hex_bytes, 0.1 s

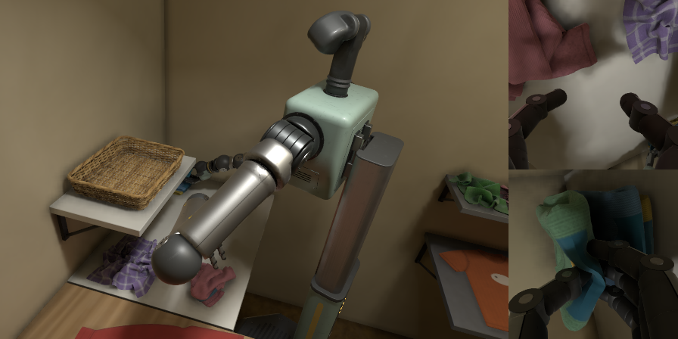R -207 961 1397, -75 59 30, 54 81 -22, 3, tips 0 -9 144, 23 3 144, 0 11 148, -23 2 145. L -89 879 863, -24 93 28, -83 -34 43, 51, tips 0 35 145, 23 -102 129, 0 -33 147, -23 -102 129. Base. Camera 1833, 7 53 84, 99 -13 0

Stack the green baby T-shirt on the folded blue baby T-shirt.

7FB8487F77C17F87F3FFF80080080080080080080080080080080080080080080080080080098D800800800800800800800800800800800800800800800
